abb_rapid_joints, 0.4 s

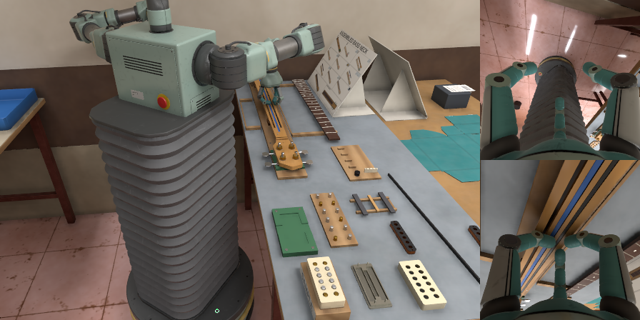R joints 92 17 -112 83 -115 86 -86, 551 -93 43, 4 -9 -100, 61 -79 10, 16, tips 0 -16 132, 14 8 133, -14 8 133. L joints 87 74 -76 122 -128 123 -4, 380 373 188, 0 -1 -100, 98 -18 0, 80, tips 0 48 147, 42 -24 146, -41 -24 146. Torso joints 372. Base. Camera -761 -766 709, 70 46 -55, 53 -85 -2
T_ROB_R: MoveAbsJ [92.1,17.0,-112.1,83.0,-114.9,86.0,-86.4], vmax, fine, tool0;
T_ROB_R: g_MoveTo 16.3;
T_ROB_R: Set_thumb [0.0,-16.5,132.2];
T_ROB_R: Set_index [13.8,7.9,132.7];
T_ROB_R: Set_middle [-13.7,8.1,132.8];
T_ROB_L: MoveAbsJ [87.2,73.6,-76.3,122.1,-127.5,123.1,-4.2], vmax, fine, tool0;
T_ROB_L: g_MoveTo 80.2;
T_ROB_L: Set_thumb [0.0,48.2,146.9];
T_ROB_L: Set_index [41.6,-24.3,146.3];
T_ROB_L: Set_middle [-41.3,-24.4,146.2];
Set_torso [371.9];
Set_base [0.0,0.0,0.0];

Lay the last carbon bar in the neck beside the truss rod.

T_ROB_R: MoveAbsJ [94.4,27.9,-110.9,96.2,-118.1,87.8,-70.9], vmax, fine, tool0;
T_ROB_R: g_MoveTo 17.6;
T_ROB_R: Set_thumb [0.0,-17.3,133.0];
T_ROB_R: Set_index [13.9,8.0,133.0];
T_ROB_R: Set_middle [-14.3,8.3,133.2];
T_ROB_L: MoveAbsJ [87.2,73.6,-76.2,122.3,-127.5,123.1,-3.9], vmax, fine, tool0;
T_ROB_L: Set_thumb [0.0,48.1,147.0];
T_ROB_L: Set_index [41.8,-24.3,146.3];
T_ROB_L: Set_middle [-41.7,-24.5,146.1];
Set_base [0.0,0.1,0.0];
